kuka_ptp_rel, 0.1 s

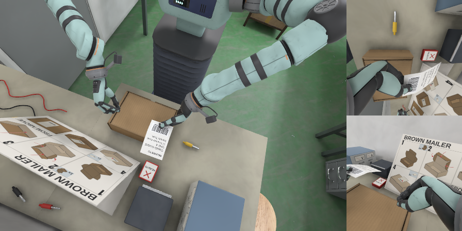R joints 77 58 -74 101 -131 43 -107, 574 -81 989, -1 57 -82, 100 2 0, 0, tips 12 35 104, 17 42 105, 4 42 105. L joints 115 55 -127 107 -142 10 84, 574 88 1003, 75 -65 -15, 20 0 98, 0, tips 13 -33 104, 17 -40 105, 3 -42 104. Torso joints 262. Base. Camera 782 152 1552, -42 -7 -90, -37 92 10

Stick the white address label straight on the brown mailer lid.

R: PTP_REL {A1 0.07, A2 -0.19, A3 -0.03, A4 -0.33, A5 0.18, A6 -0.08, A7 -0.18}
L: PTP_REL {A1 -1.45, A2 0.67, A3 3.97, A4 4.72, A5 -2.85, A6 6.45, A7 0.13}
